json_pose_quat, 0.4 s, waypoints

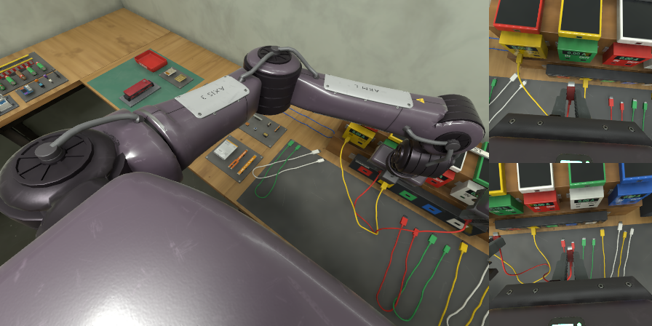R 529 -262 1019, 34 0 -94, 1 -100 0, 11. L 573 -79 970, 48 0 -88, 0 -100 0, 14. Base. Camera 109 42 1472, 40 33 -85, 63 -78 0
{"right": {"position": [0.529, -0.262, 1.019], "rotation": [0.001, -0.985, -0.002, -0.172], "gripper": 0.011}, "left": {"position": [0.573, -0.079, 0.970], "rotation": [0.001, 0.969, 0.001, 0.248], "gripper": 0.014}, "base": [0.000, 0.000, 0.000]}

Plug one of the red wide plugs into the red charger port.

{"right": {"position": [0.530, -0.236, 1.019], "rotation": [0.000, -0.985, 0.002, -0.171], "gripper": 0.000}, "left": {"position": [0.575, -0.057, 0.883], "rotation": [0.000, 0.984, 0.002, 0.176], "gripper": 0.000}}
